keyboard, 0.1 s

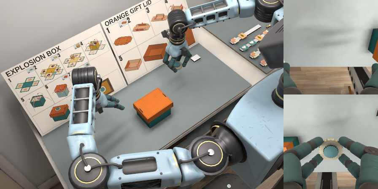R 75 893 814, 1 100 1, 82 -1 58, 26, tips 19 -21 130, 19 22 131, -19 23 131, -19 -23 131. L -218 866 553, 0 100 1, 82 0 57, 112, tips 19 85 120, 19 -85 119, -19 -84 120, -19 85 120. Base. Camera 1870, -6 80 60, 100 8 0

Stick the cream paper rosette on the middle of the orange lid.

R> a13 s19 x15
